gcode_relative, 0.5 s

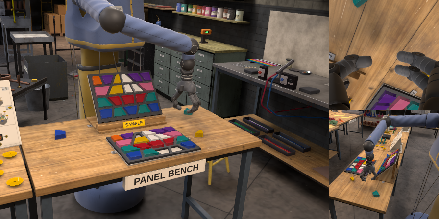R 739 -9 68, 3 0 -100, 98 20 3, 46, tips 0 -35 159, 15 34 160, -15 33 160. Base. Camera 1918 -1290 693, -68 65 -34, 68 74 6

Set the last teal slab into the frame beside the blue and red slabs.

G91 G1 X-67.3 Y105.9 Z-13.6 A-0.2 B0.0 C13.6 S45.9
